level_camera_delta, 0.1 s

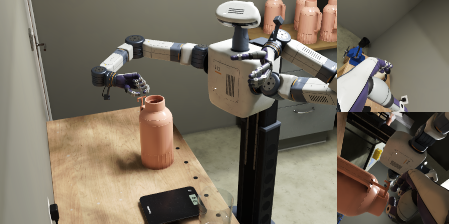R -133 766 1650, 55 15 -82, 83 0 56, 5, tips 17 33 106, 18 62 108, 7 43 74, -10 40 66, -21 39 59. L 218 510 1275, -94 7 -34, -35 -22 91, 96, tips 15 12 123, 21 -106 124, 4 -106 125, -13 -107 122, -28 -104 102. Base. Camera 1056, -2 46 89, 100 3 0

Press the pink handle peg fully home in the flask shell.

R499505500500500500501i500500500m500500499r500500499l500500500 B500500500
